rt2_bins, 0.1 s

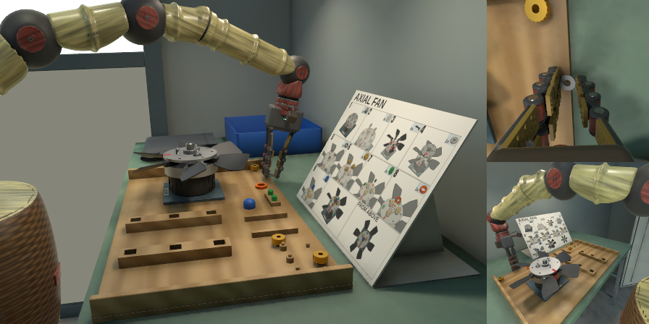R 760 169 36, -23 1 -97, 97 -8 -23, 20. Base. Camera 416 -909 387, 23 93 -28, 97 -24 -3

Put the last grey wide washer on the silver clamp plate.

0 123 127 143 128 128 117 219 128 128 128
